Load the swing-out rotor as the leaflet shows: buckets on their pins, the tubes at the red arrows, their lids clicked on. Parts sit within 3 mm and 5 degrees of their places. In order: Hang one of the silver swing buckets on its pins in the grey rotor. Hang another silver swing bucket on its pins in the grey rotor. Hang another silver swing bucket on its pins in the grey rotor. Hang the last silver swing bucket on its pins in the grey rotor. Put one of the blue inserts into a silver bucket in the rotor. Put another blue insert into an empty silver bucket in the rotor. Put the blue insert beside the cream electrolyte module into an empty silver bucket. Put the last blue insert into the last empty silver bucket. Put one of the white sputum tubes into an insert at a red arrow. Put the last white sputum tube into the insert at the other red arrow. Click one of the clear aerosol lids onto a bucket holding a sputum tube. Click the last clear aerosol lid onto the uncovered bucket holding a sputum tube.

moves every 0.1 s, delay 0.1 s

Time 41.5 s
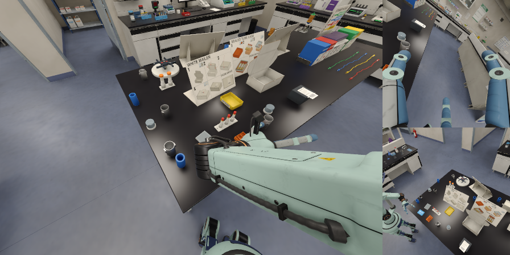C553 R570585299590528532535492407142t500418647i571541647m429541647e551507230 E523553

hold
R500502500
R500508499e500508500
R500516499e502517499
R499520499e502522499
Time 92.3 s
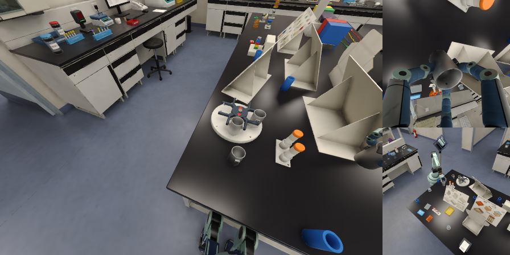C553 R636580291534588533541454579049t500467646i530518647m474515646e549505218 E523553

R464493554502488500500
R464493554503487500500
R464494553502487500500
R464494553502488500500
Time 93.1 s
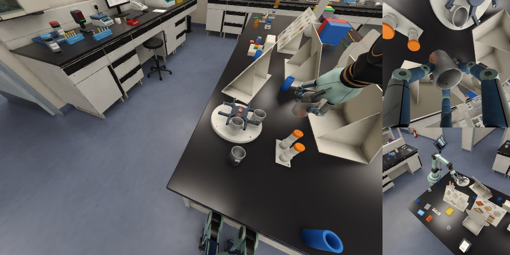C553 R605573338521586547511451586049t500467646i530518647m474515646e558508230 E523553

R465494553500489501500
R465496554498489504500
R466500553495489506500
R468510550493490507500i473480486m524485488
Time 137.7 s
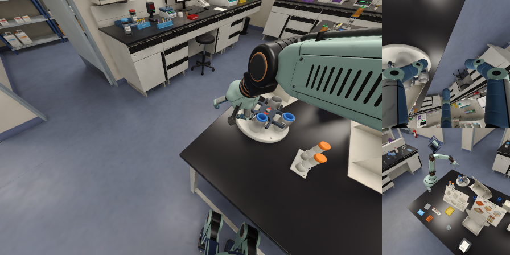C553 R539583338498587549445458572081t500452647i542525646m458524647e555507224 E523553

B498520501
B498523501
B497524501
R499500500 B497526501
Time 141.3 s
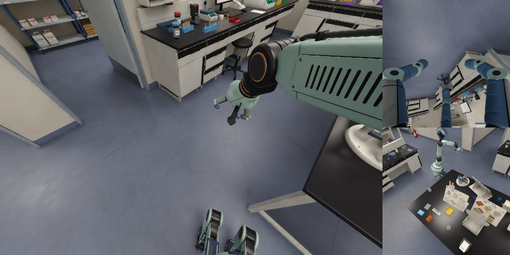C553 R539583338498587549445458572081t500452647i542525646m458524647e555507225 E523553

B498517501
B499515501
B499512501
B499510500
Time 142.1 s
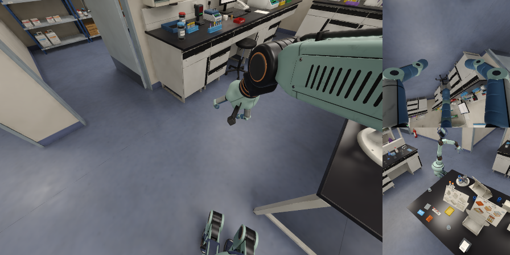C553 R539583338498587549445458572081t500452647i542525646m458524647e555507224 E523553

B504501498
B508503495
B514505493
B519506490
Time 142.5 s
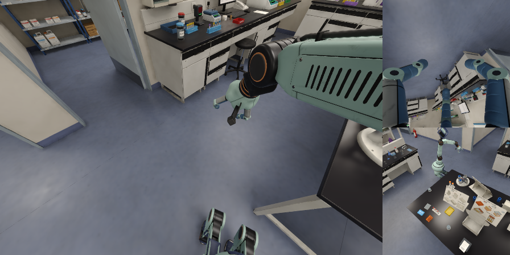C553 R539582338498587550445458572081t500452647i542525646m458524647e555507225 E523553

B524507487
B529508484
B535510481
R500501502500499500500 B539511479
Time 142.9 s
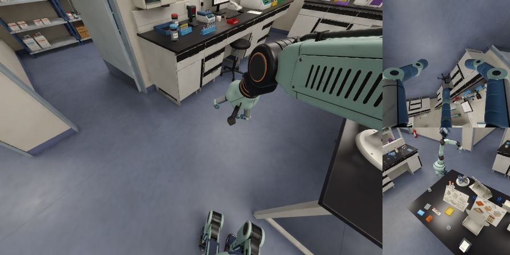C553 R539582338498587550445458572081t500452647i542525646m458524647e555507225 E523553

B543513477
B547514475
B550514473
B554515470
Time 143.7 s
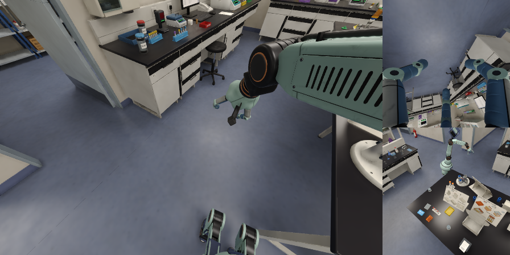C553 R539582339497587550444458571081t500452647i542525646m458524647e555507225 E523553

B568519463
B569519463
B569519463
R501499499 B570519462
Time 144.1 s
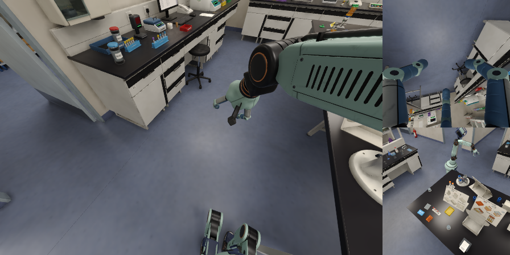C553 R539583338497587550444458571081t500452647i542525646m458524647e555507224 E523553

B569518462
B571519461
B570519462
B567519464
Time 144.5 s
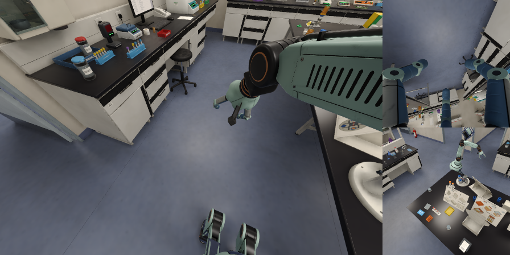C553 R539582338497587550444457571081t500452647i542525646m458524647e555507225 E523553

B565518465
B565518464
B564517465
B561517467
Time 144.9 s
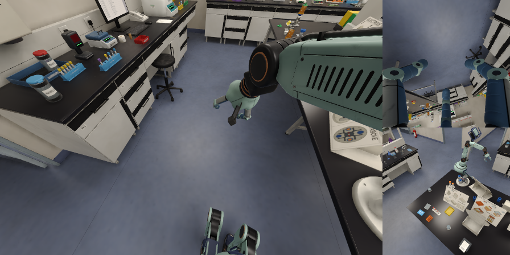C553 R539582338497587550444458571081t500452647i542525646m458524647e555507224 E523553

B557516469
B553515471
B550514473
B547513475
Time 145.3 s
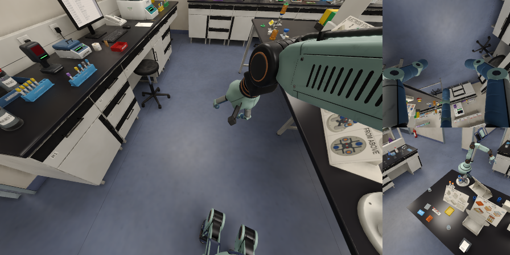C553 R539583338497587550444458571081t500452647i542525646m458524647e555507224 E523553

B543512477
B537511479
B532510482
B528509485
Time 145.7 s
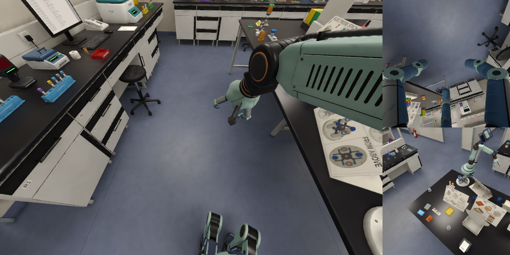C553 R539583338497587549444458571081t500452647i542525646m458524647e555507224 E523553

B523507488
B518505490
B513504493
B507502496
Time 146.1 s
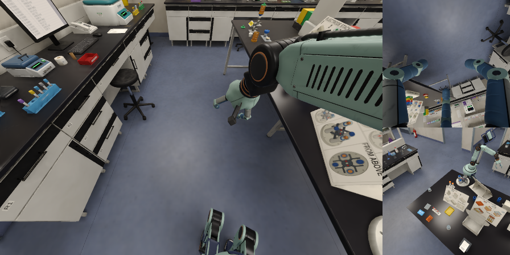C553 R539583338497587549444458571081t500452647i542525646m458524647e555507224 E523553

hold
hold
hold
hold
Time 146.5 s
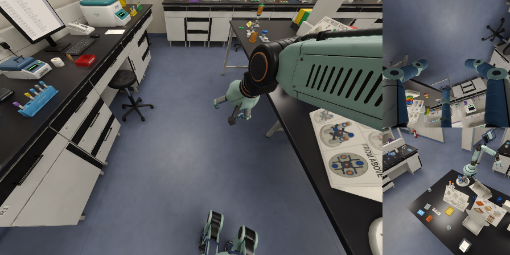C553 R539582338497587550444458571081t500452647i542525646m458524647e555507225 E523553

hold
hold
hold
B503501496
B509503488
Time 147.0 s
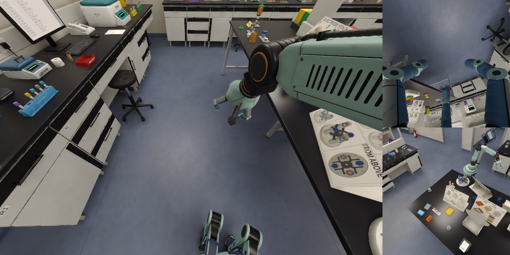C553 R539582338497587550444458571081t500452647i542525646m458524647e555507224 E523553

B517505477
B526507467
B535509457
B541511447
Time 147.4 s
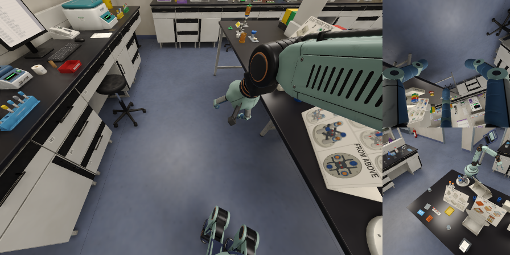C553 R539582339497587550444457571081t500452647i542525646m458524647e555507223 E523553

B546512441
B552513433
B556513428
B559514424
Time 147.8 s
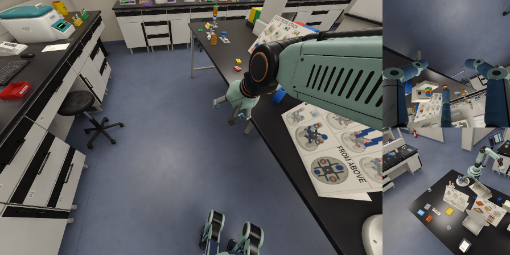C553 R539582338497587550444458571081t500452647i542525646m458524647e555507221 E523553

B561514422
B561514422
B559514425
B558514425
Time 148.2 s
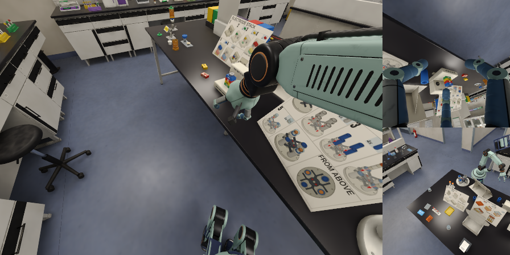C553 R539583338497587550444458571081t500452647i542525646m458524647e555507221 E523553

B554513430
B550512436
B544511443
B539510449
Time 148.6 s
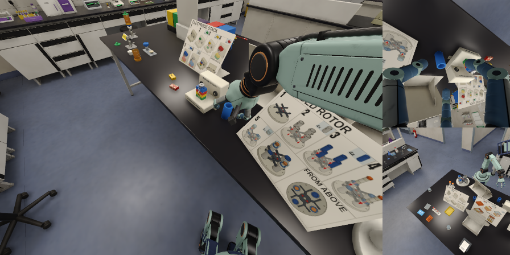C553 R539583338497587550444458571081t500452647i542525646m458524647e555507222 E523553

B531508460
B524507469
B516505480
B507502490
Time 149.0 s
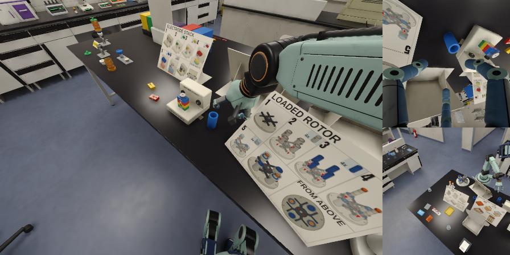C553 R539583338497587549444458571081t500452647i542525646m458524647e555507223 E523553

hold
hold
hold
hold
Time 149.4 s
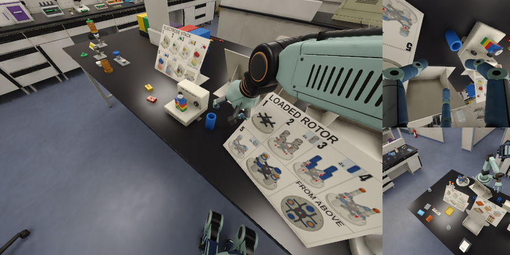C553 R539582338497587550444458571081t500452647i542525646m458524647e555507225 E523553

hold
hold
E496500
E476498
E445496
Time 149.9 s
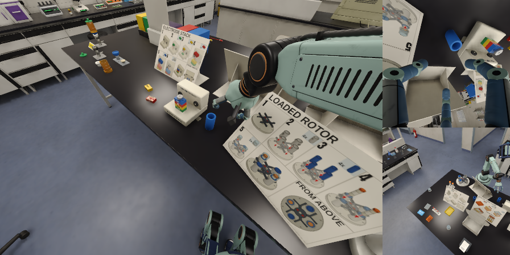C553 R538583339497587550443458571081t500452647i542525646m458524647e555507225 E522553

E412494
E390492
E385492
E398493
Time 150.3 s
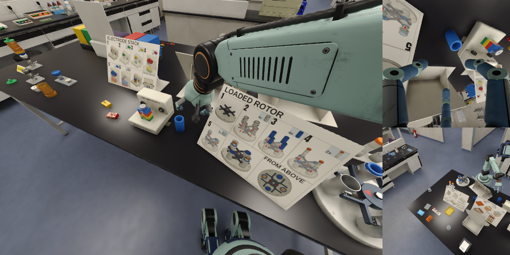C551 R496583344479587545421458545081t500452647i542525646m458524647e554507245 E501552

E429495
hold
hold
hold
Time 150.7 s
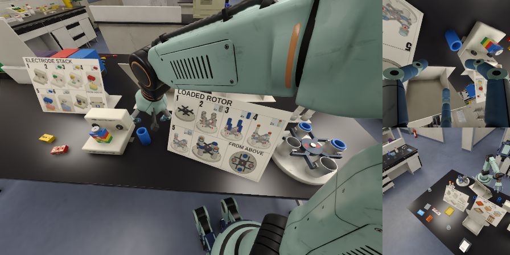C550 R462583337466587537411458519081t500452647i542525646m458524647e547508259 E483550

hold
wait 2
R499501500
R492508501497499497500
R484517503494498493500
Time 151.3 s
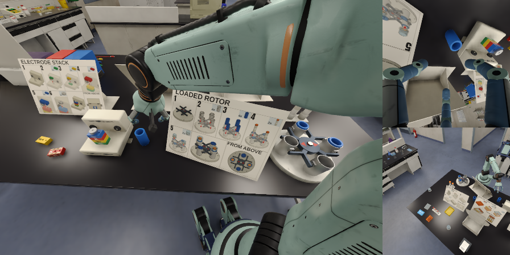C550 R461584337467587536411458518081t500452647i542525646m458524647e547508260 E483550

R476527505488496486500
R470532506484494482500
R469533506483493482500
R473530505484494484500
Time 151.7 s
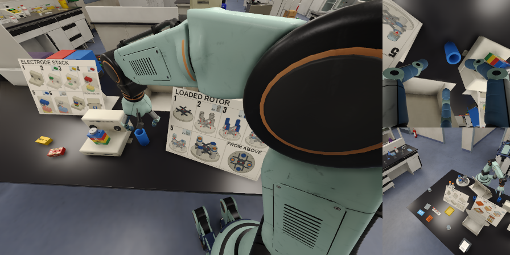C550 R450596338485598516403483518081t500452647i542525646m458524647e529515273 E483550

R479523503489496489500
R485517502493498494500
R493509501497499497500
hold
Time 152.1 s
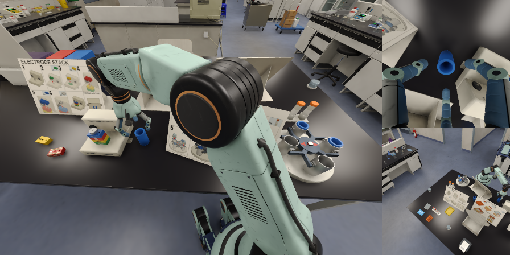C550 R443606339500600500401500514081t500452647i542525646m458524647e511529286 E483550

hold
hold
hold
R499512501t500505500i496497500m504498500
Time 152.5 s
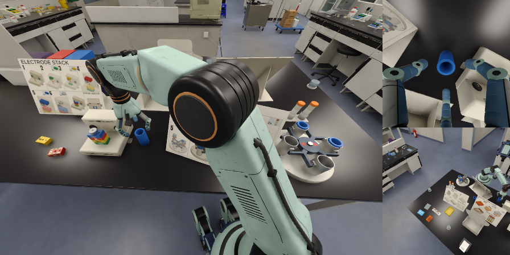C550 R442606339500600500401500514081t500452647i542525646m458524647e510530286 E483550

R499523502
R499524502t500505500i496497500m504498500
R500518501t500505500i496498500m504498500
R500509500i496498500m504497500
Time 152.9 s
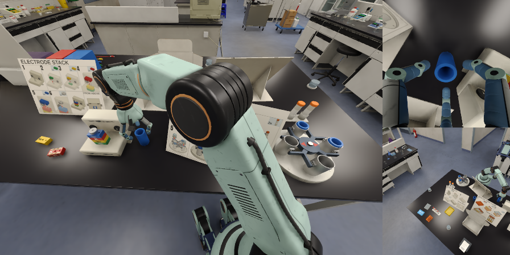C550 R442614340500600500401500514072t500457647i539522646m461522647e509532288 E483550

R500503500m503498500
Rt500509498i489494498m511494498
Rt500504499i496498499m504498499
Rt500504500i497498500m504498500
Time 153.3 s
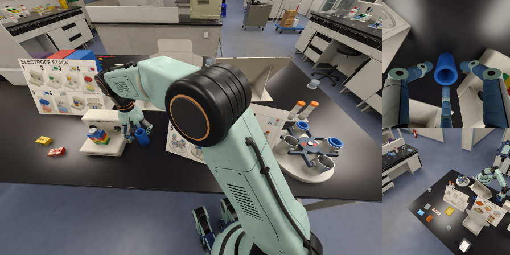C550 R442616340500600500401500514056t500464646i531518646m469518646e508532288 E483550

Rt500502501i498499501m503498501
Rt500503501m503498501
Rt500504501i497498501m503498501
Rt500504500i496498500m504498500
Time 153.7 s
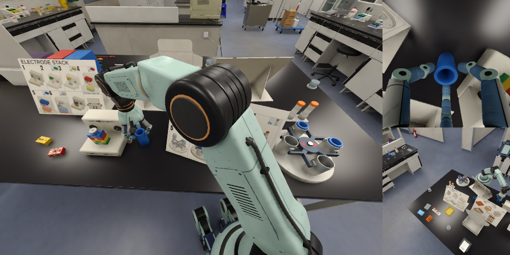C550 R442616340500600500401500514050t500467646i529517646m472516647e508532288 E483550

Rt500505500i496498500m505497500
Rt500506500i496498500m505497500
Rt500501500i499500500m501500500
Rt500507497i491494496m510495496
Rt500515494i481489492m519489491
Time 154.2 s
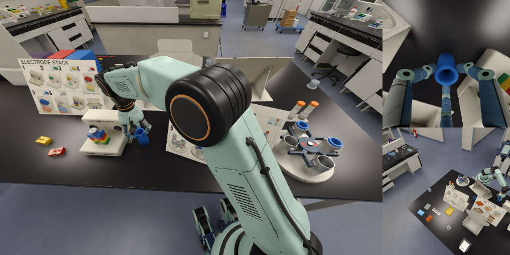C550 R442616340500600500401500514043t500471647i526516647m475515647e508532288 E483550

R500499500t500520491i475485487m525485486
R500492500i476486488
R500485500m523486487
R500483500
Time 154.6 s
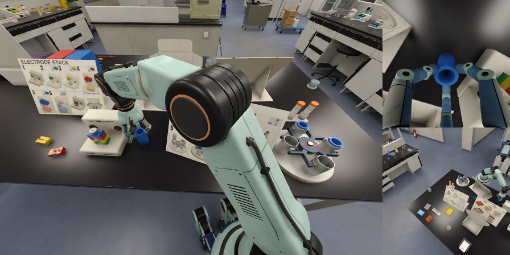C550 R442614340500600500401500514040t500472646i525514646m476514646e509532288 E483550

R500485500
R500490500
hold
hold
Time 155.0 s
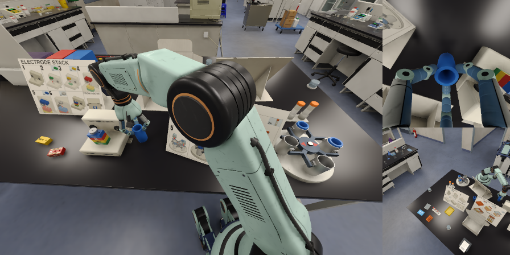C550 R442608340500600500401500514040t500472646i525514646m476514646e509531287 E483550

hold
R507489498500502501500
R514475496502504502500
R524461493505506505500
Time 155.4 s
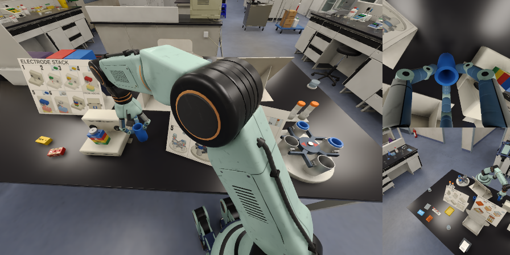C550 R444605339499600501401499516040t500472646i525514646m476514646e511529286 E483550

R530451491508507509500
R534445490510509512500
R535444490511511513500
R535443490510512512500
